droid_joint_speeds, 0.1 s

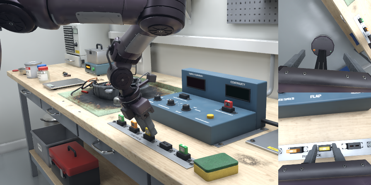R joints 46 85 -73 119 -59 -41 161, 392 -421 938, 30 -30 -91, -70 -71 0, 41. L joints 162 7 -125 109 -40 60 -163, 376 -12 1280, 0 0 -100, 0 -100 0, 110. Torso joints 838. Camera -568 -633 1312, 94 23 -25, 22 -97 -6

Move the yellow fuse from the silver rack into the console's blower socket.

[0.00, 0.00, 0.00, 0.00, 0.00, 0.00, 0.00, 0.84, 0.00, 0.00, 0.00, 0.00, 0.00, 0.00, 0.00, 0.00, 0.000]
